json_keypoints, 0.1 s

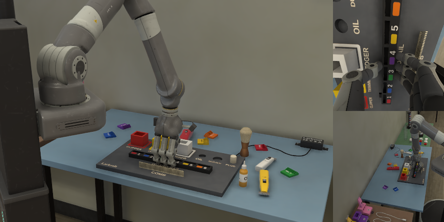R 447 52 40, -2 0 -100, -80 -60 2, 31, tips 0 -28 175, 30 27 178, 0 27 178, -30 27 178. Base. Camera -233 -1195 732, 45 83 -33, 88 -47 0
{"arm": {"points": [449.4, 52.1, 159.8, 467.6, 67.1, 39.4, 426.8, 36.5, 40.2], "thumb": [0.0, -27.7, 175.1], "index": [30.3, 26.5, 177.5], "middle": [0.0, 26.5, 177.6], "ring": [-30.3, 26.5, 177.6]}, "base": [0.0, 0.0, 0.000]}

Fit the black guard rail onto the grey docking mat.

{"arm": {"points": [449.5, 52.1, 159.7, 469.2, 68.3, 39.3, 425.3, 35.4, 40.1], "thumb": [0.0, -30.1, 175.3], "index": [30.3, 28.9, 177.8], "middle": [0.0, 29.0, 177.9], "ring": [-30.3, 29.0, 177.9]}, "base": [0.1, 0.0, 0.000]}
